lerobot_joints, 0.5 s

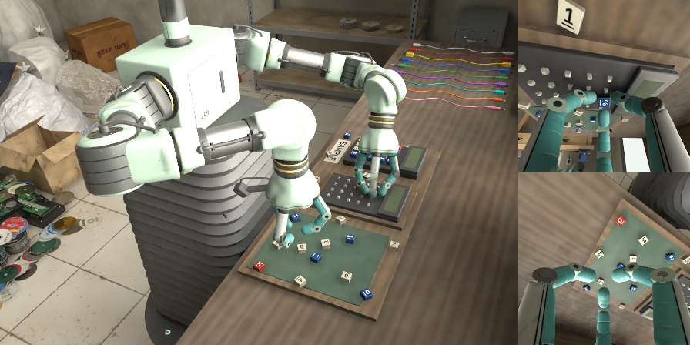R joints 115 53 -107 105 -110 108 105, 473 -300 139, 0 0 -100, -1 100 0, 26, tips 0 -21 133, 18 10 133, -18 10 133. L joints 74 24 -68 94 -128 97 76, 538 4 50, 8 -43 -90, 77 60 -22, 27, tips 0 21 147, 18 -11 146, -19 -11 146. Torso joints 318. Base. Camera 769 -892 744, -43 70 -57, 88 47 -8
{"right_j1.pos": 114.7, "right_j2.pos": 53.0, "right_j3.pos": -107.4, "right_j4.pos": 104.8, "right_j5.pos": -109.9, "right_j6.pos": 107.6, "right_j7.pos": 104.5, "right_grip.pos": 18, "right_thumb_x.pos": 0.0, "right_thumb_y.pos": -21.0, "right_thumb_z.pos": 132.5, "right_index_x.pos": 18.3, "right_index_y.pos": 10.5, "right_index_z.pos": 132.5, "right_middle_x.pos": -18.3, "right_middle_y.pos": 10.5, "right_middle_z.pos": 132.5, "left_j1.pos": 73.5, "left_j2.pos": 23.8, "left_j3.pos": -67.5, "left_j4.pos": 93.9, "left_j5.pos": -127.7, "left_j6.pos": 96.7, "left_j7.pos": 76.4, "left_grip.pos": 19, "left_thumb_x.pos": 0.0, "left_thumb_y.pos": 21.0, "left_thumb_z.pos": 146.6, "left_index_x.pos": 18.5, "left_index_y.pos": -10.8, "left_index_z.pos": 146.0, "left_middle_x.pos": -18.6, "left_middle_y.pos": -10.8, "left_middle_z.pos": 146.2, "t1.pos": 318.0, "forward.pos": 0.0, "left.pos": 0.0, "turn_left.pos": 0.0}

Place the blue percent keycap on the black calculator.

{"right_j1.pos": 114.7, "right_j2.pos": 53.0, "right_j3.pos": -107.4, "right_j4.pos": 104.8, "right_j5.pos": -109.8, "right_j6.pos": 107.6, "right_j7.pos": 104.5, "right_grip.pos": 18, "right_thumb_x.pos": 0.0, "right_thumb_y.pos": -21.2, "right_thumb_z.pos": 132.6, "right_index_x.pos": 18.0, "right_index_y.pos": 10.8, "right_index_z.pos": 132.4, "right_middle_x.pos": -18.0, "right_middle_y.pos": 10.8, "right_middle_z.pos": 132.4, "left_j1.pos": 73.5, "left_j2.pos": 23.8, "left_j3.pos": -67.5, "left_j4.pos": 93.9, "left_j5.pos": -127.7, "left_j6.pos": 96.7, "left_j7.pos": 76.5, "left_grip.pos": 13, "left_thumb_x.pos": 0.0, "left_thumb_y.pos": 16.1, "left_thumb_z.pos": 146.6, "left_index_x.pos": 18.0, "left_index_y.pos": -9.9, "left_index_z.pos": 146.2, "left_middle_x.pos": -11.9, "left_middle_y.pos": -7.4, "left_middle_z.pos": 146.3, "t1.pos": 318.0, "forward.pos": 0.0, "left.pos": -0.1, "turn_left.pos": 0.0}
